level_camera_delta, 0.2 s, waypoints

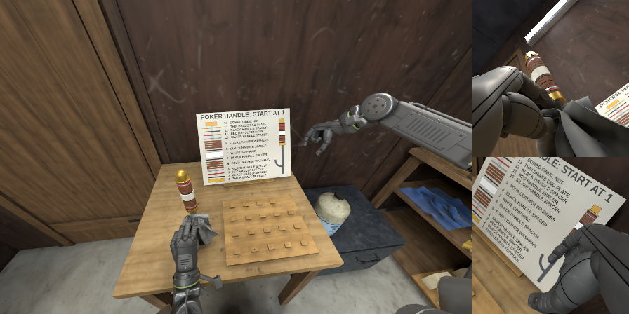R 265 316 451, -30 94 -16, -45 0 89, 28, tips 13 11 105, 12 68 105, 5 36 62, -8 34 55, -18 33 50. L -126 435 245, -11 4 99, 0 100 -4, 0, tips 11 -33 105, 21 -41 105, 6 -43 106, -9 -36 47, -18 -35 43. Base. Camera 563, 0 62 78, 100 0 0

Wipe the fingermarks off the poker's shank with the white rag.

R500501501500500500501i500500500m500500501r500500500l500500500 L500513503500500500500t506463478i493516492m497517489r500500500l501501501 B500500500
